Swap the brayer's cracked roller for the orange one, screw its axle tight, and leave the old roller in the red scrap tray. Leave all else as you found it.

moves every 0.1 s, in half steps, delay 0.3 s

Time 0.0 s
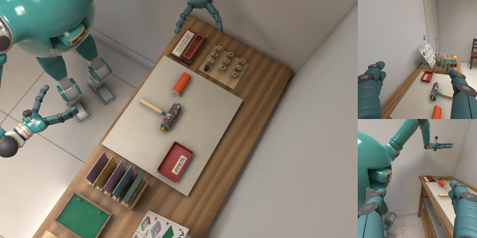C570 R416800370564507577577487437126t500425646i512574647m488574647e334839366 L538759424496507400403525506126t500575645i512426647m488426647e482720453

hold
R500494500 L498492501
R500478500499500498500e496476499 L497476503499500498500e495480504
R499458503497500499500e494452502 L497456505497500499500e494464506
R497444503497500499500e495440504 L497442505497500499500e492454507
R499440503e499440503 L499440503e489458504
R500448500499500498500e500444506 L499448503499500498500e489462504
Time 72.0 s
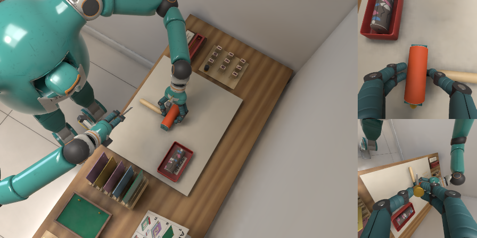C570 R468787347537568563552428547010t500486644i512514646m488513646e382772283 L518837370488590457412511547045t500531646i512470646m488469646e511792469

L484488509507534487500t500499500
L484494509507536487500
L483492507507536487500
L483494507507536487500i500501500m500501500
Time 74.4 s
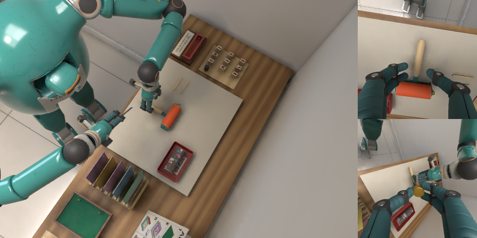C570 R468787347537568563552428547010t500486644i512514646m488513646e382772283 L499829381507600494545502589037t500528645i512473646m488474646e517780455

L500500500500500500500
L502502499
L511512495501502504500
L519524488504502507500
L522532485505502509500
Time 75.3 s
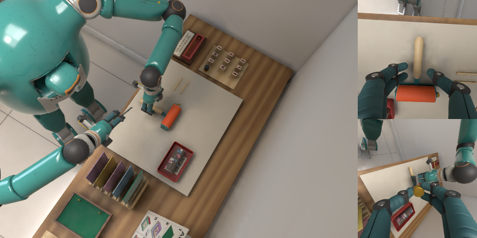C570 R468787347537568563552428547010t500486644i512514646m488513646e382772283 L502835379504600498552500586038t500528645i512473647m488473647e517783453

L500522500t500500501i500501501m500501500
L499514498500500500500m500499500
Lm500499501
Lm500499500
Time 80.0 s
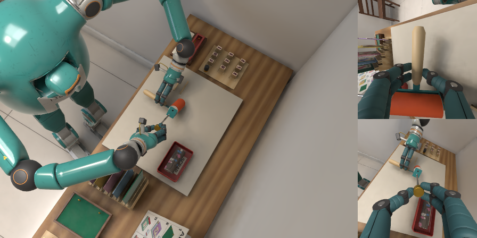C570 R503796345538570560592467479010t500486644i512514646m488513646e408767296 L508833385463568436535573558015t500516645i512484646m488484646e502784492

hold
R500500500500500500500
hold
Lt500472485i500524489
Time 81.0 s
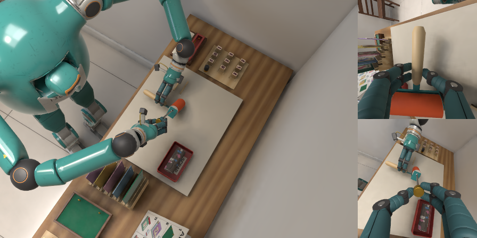C570 R504795349541572556591465478010t500486644i512514646m488513646e409766297 L508833385464568436535573558015t500516645i512484646m488484646e502784492

R506514506
R507512508
R505510511
R504506507
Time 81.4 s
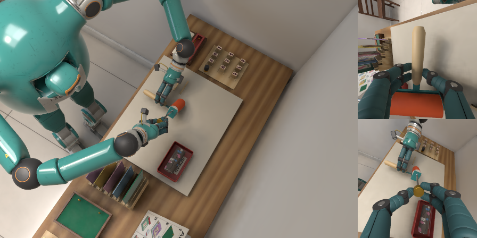C570 R505799351541572556591465478010t500486644i512514646m488513646e410767298 L508833385464568436535573558015t500516645i512484646m488484646e502784492

hold
hold
hold
R505510509t500521490i500478489m500483492
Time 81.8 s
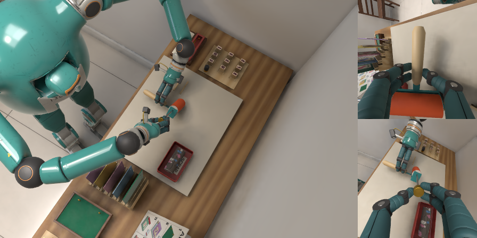C570 R506800352541572556591465478010t500486644i512514646m488513646e411768299 L508833385464568436535573558015t500516645i512484646m488484646e502784492

R512522517t500518492i500480490m500485493
R515530522t500516493i500482491m500486494
R518532524t500515494i500483492m500488495
R519534528t500515494m500489495
R518536532t500514495i500484493
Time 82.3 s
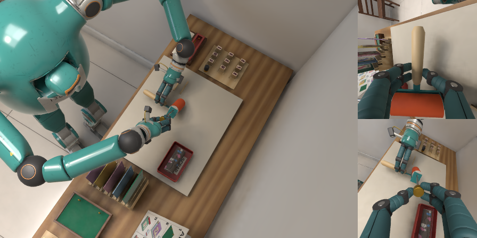C570 R508804355541572556591465478011t500485645i512514646m488513646e413770301 L508833385464568436535573558015t500516645i512484646m488484646e502784492

R516546539t500513495
R517552543t500517492i500487496 Lm500518492
R518536530t500512494i500493499m500492498
R512522519t500491505i500510506m500508505e514504517
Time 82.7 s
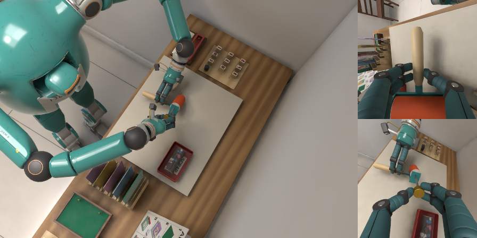C570 R511808359542572556591465477010t500486645i512513645m488513645e415772304 L508834386464569437535573559015t500518645i512485646m488487645e502784492

R509518514500500500500t500489505i500509505
R505510511
R503504503m500504501
hold
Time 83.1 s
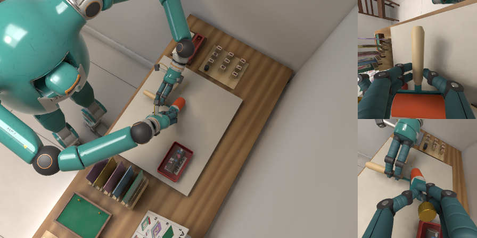C570 R515817365541572556591465478000t500493643i512507644m488507644e419776309 L508833385464568436535573558015t500517645i512485646m488486646e502784492

hold
Rt500498500i500502500m500502500
R500500500t500490500i500510500m500510500
Rt500488500i500512500m500512500
hold
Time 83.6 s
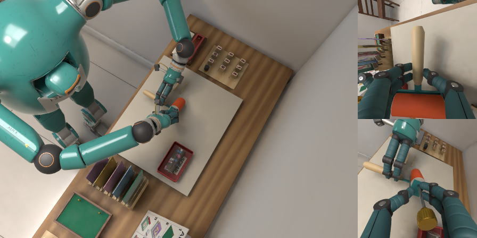C570 R515817366541572556591465478010t500486645i512513647m488513647e420776311 L508833385464568436535573558015t500517645i512485646m488486646e502784492

hold
hold
hold
R498494494503496503500
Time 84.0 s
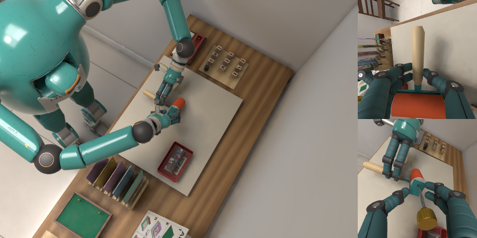C570 R515818366541572556591465478032t500475645i512524647m488524647e420776311 L508833385464568436535573558015t500517645i512485646m488486646e502784492

R497484484508492506500
R497478476510490505500
R494476475510490505500t500501500
R492474473508492504500
R490472474i500499500m500499500
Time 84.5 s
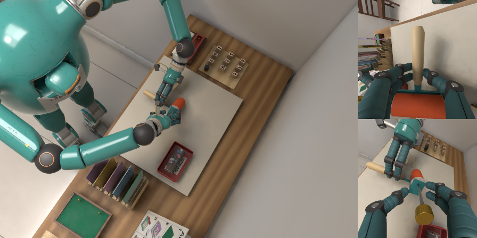C570 R515816365538571559592468480034t500474645i512525647m488525647e421776311 L508833385464568436535573558015t500517645i512485646m488486646e502784492

R488474474
R490478480
R494486487501500502500
hold
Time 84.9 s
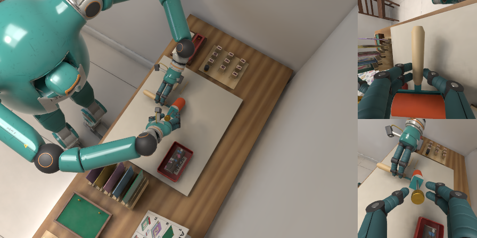C570 R513810359533569565594471483033t500474645i512525647m488525647e420774310 L508833385464568436535573558015t500517645i512485646m488486646e502784492

hold
R499502503t500501500i500499500m500499500
R499504504t500504499i500496499m500497499
Rt500503500i500496500m500497500
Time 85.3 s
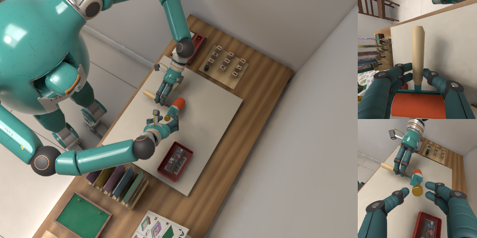C570 R512807356532569565595472483032t500474645i512524647m488524647e419773308 L508833385464568436535573558015t500517645i512485646m488486646e502784492

Rt500510500i500490500m500490500
R500502500t500509497i500493498m500493498
Rt500501500i500498500m500498500
R500500500t500501500i500499500m500499500
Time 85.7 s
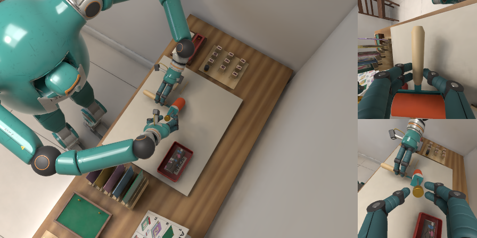C570 R512808357532569565595472483026t500478645i512521646m488522646e419773308 L508833385464568436535573558015t500517645i512485646m488486646e502784492

Rt500512496i500490497m500491497
Rt500524489i500481492m500482493
R501502502t500527485i500478490m500479490
R503508510t500524487i500480491m500481492
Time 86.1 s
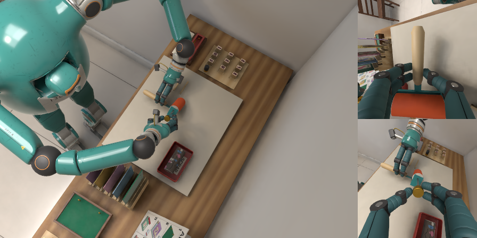C570 R512808357532569565595472483014t500484644i512515646m488516646e419773309 L508833385464568436535573558015t500517645i512485646m488486646e502784492

R507516517498500501500
R511522522t500523488
R512524526t500522489
R512528526
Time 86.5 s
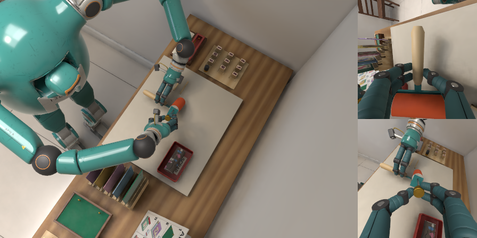C570 R512809358532569565594472483011t500486643i512514646m488514645e420774309 L508833385464568436535573558015t500517645i512485646m488486646e502784492

R512526524497500499500m500482493
R510520520i500481492
R507516517m500483493
R506512513t500521489
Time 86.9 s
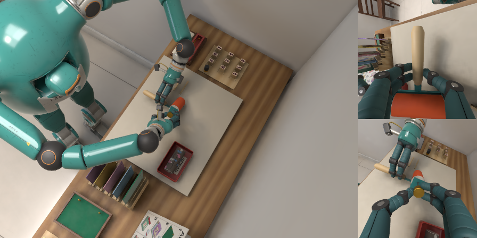C570 R515815363532570564595472483011t500486644i512514645m488514645e422776313 L508833385464568436535573558015t500517645i512485646m488486646e502784492

R505510509
hold
hold
hold
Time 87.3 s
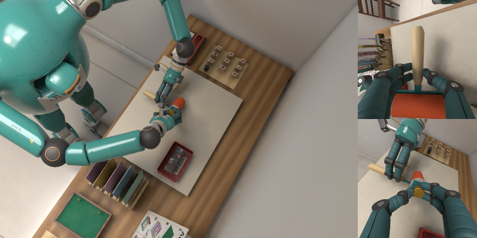C570 R517818367532570564594471483011t500486644i512514646m488514645e424777317 L508833385464568436535573558015t500517645i512485646m488486646e502784492

R500500500t500511496i500491497m500492497
Rt500499500i500499500m500499500
R503498501t500499500i500501500m500501500
R503498501497494497500t500498500i500503500m500503500
R502498499485468473500t500498500i500504500m500504500
R502498499471438446500t500494500i500507500m500507500e503498501
R500500500465424433500t500492500m500507500
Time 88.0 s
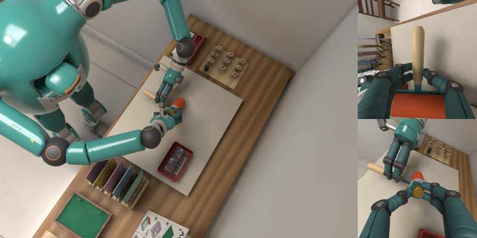C570 R517818367532570564594471484015t500483644i512515646m488515646e425777318 L508833385464568436535573558015t500517645i512485646m488486646e502784492

R499500498466422431500t500492501i500505501m500505501
R500500500466422431500t500497501
R500500500464422430500
R500500500464422430500i500501500e499500503
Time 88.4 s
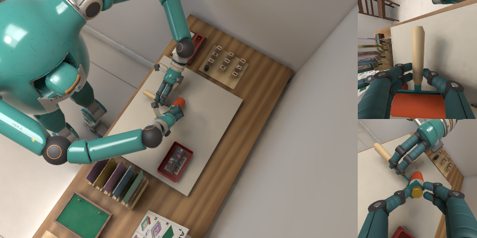C570 R517818367531571564572439532028t500477644i512522646m488522646e425778318 L508833385464568436535573558015t500517645i512485646m488486646e502784492

R500500500464422432500
R500500500464422432500
R499502503466422431500
R500500500466422431500
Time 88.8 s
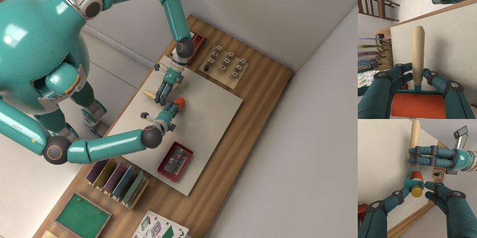C570 R517818367532571563504432573031t500475645i512523647m488524647e425779319 L508833385464568436535573558015t500517645i512485646m488486646e502784492

R500500500464422430500
R500500500464422430500
R500500500467428435500e499498498
R500500500479454460500
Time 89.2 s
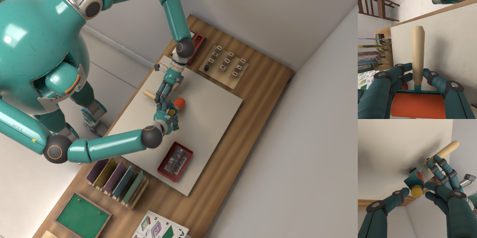C570 R517818367531570564440462571031t500475645i512524647m488524647e425780320 L508833385464568436535573558015t500517645i512485646m488486646e502784492

R499498498491484486500
hold
R500500500
Ri500499500
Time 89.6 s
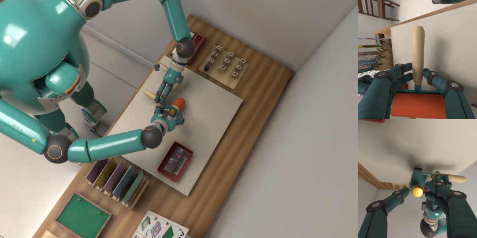C570 R517818367531571564407510535031t500475645i512524647m488524647e425780320 L508833385464568436535573558015t500517645i512485646m488486646e502784492

Rt500504499i500497499m500497499
R501502502t500503500i500496500m500496500
Rt500510500i500495500m500490500
Rt500504500i500496500m500496500
Rt500504500i500495500m500495500
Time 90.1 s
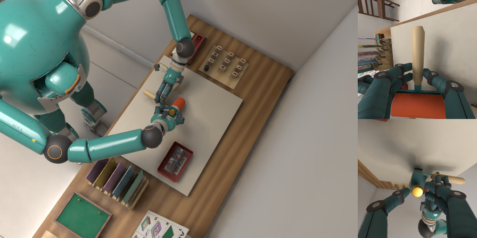C570 R517818367531571563407510535027t500477645i512522646m488522646e425780320 L508833385464568436535573558015t500517645i512485646m488486646e502784492

Rt500499500i500495500m500496500
Ri500495500
Rt500508497i500495498m500495498
Rt500518493i500489495m500489495
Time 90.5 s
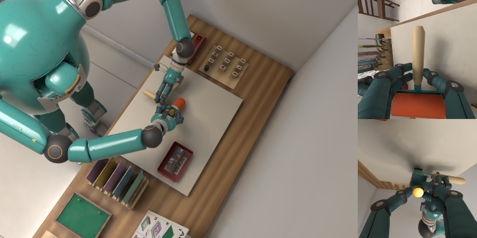C570 R517818367531571563407510535017t500482645i512516647m488515647e425780320 L508833385464568436535573558015t500517645i512485646m488486646e502784492

Rt500521491i500487494m500487494
R502500499t500517492
R501502502503504503500t500517492i500486494m500488495
R501502502515532529500t500517493
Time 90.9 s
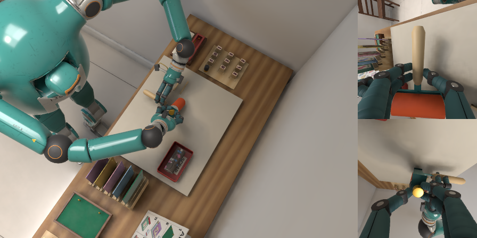C570 R517818367531571563407510535011t500485645i512514646m488512646e425780320 L508833385464568436535573558015t500517645i512485646m488485646e502784492

R501502502528562556500
R501500502533576567500
R498500501536578568500
R498500501536578570500
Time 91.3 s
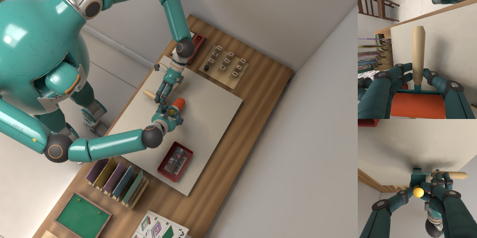C570 R518819367531571564414493550011t500485644i512514646m488512645e425780320 L508833385464568436535573558015t500517645i512485646m488485646e502784492

R500500500536578570500e501490496
R501498502536580570500t500516493
R500500500535580571500i500487495m500489496
R500500500536578570500
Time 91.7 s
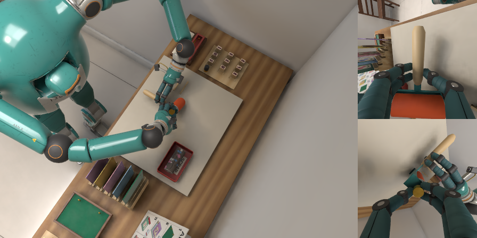C570 R518819367531570564479439577011t500485645i512514646m488512645e425779320 L508833385464568436535573558015t500517645i512485646m488486646e502784492

R498500501536578568500
R500500500536578568500
R500498500536578570500e501488496
R500498500536580570500
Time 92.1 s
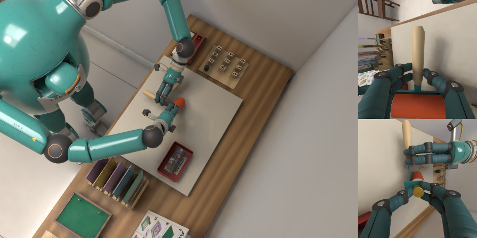C570 R518819368532570564554432549011t500485645i512514646m488512646e425779319 L508833385464568436535573558015t500517645i512485646m488486646e502784492

R499498498535580571500
R499498498536578570500
R499498498536578568500
R500498500536580568500t500515493i500488495m500490496
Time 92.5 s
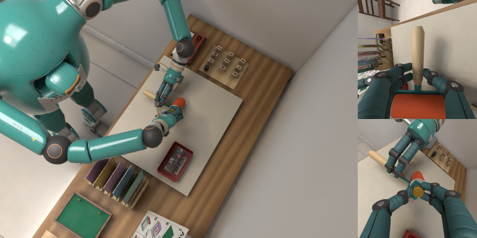C570 R517819368532571563594468488011t500485645i512514646m488512646e425777318 L508833385464568436535574558015t500517645i512485646m488486646e502784492

R502498499536580570500e501486497
R501498497536578570500
R501498497536578570500
R499498498536580570500
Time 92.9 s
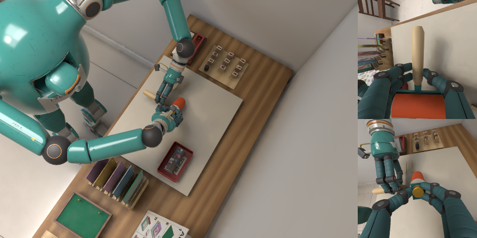C570 R517819368532570563572525436011t500485645i512514646m488512646e425775318 L508833385464568436535573558015t500517645i512485646m488486646e502784492

R499498498536580568500
R501498497536578568500e501484496
R502498499536578570500
R501498497535578571500
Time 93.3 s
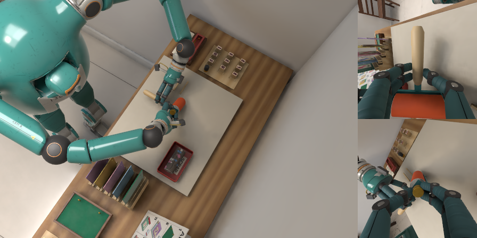C570 R517819368532570563513563423011t500485645i512514646m488512646e425774318 L508833385464568436535573558015t500517645i512485646m488485646e502784492

R499500498533574565500t500511495i500491496m500493497
R499500498521548542500t500504499i500497499m500497499
Rt500499500i500501500m500501500
Rt500498500i500502500m500502500
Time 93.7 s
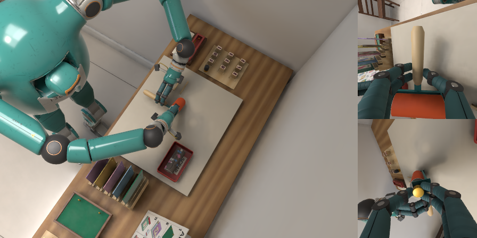C570 R517819368531571563440567455011t500485645i512514646m488512646e426771317 L508833385464568436535573558015t500517645i512485646m488485646e502784491

R500498500500500500500t500497500i500503500m500503500
Rt500496500i500504500m500504500
R500500500t500493500i500507500m500509500
R501500502500500500500i500505500m500510500
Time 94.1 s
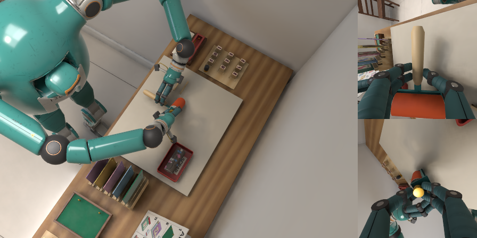C570 R517819367532571563427561469017t500482645i512517646m488515646e426770317 L508833385464568436535573558015t500517645i512485646m488485646e502784491

Ri500504500m500506500
R500500500499494496500
R500500500485468471500
R498500501473440446500
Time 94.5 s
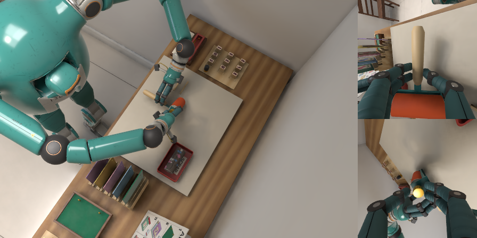C570 R518818367532571563427561469030t500476645i512523646m488524646e426770317 L508833385464568436535573558015t500517645i512485646m488485646e502784492

R498500501465426433500e498506501
R500502500464422432500
R500500500464422432500
R500502500466422431500
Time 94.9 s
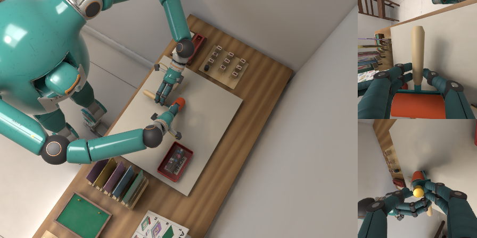C570 R517819367532571563467571437031t500476645i512524646m488524646e425772317 L508833385464568436535573558015t500517645i512485646m488485646e502784492

R500500500466422431500
R500502500464422432500e499506498
R500500500464422430500
R500498500464422430500
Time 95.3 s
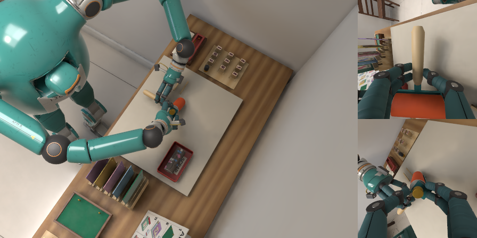C570 R518819367532570564543549424031t500476645i512524646m488524646e425775318 L508833385464568436535573558015t500517645i512485646m488485646e502784492

R500498500464422432500
R500500500464422432500
R500502500466422431500
R498500501466422431500e499502503
